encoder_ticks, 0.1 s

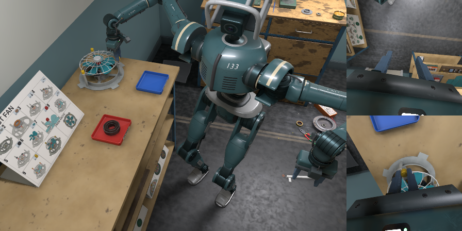R joints 58 125 -71 109 -75 77 -131, 195 -584 150, 0 0 -100, 90 44 1, 16. L joints 83 108 -70 119 -81 101 -149, 266 484 196, 0 0 -100, -31 95 0, 60. Torso joints 414. Base. Camera 907 467 1065, -49 -45 -75, -66 75 -2
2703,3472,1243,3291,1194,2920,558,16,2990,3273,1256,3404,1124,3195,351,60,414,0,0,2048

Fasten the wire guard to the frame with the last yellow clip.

2704,3473,1219,3253,1194,2909,514,0,2990,3273,1256,3404,1124,3195,351,60,414,0,0,2048
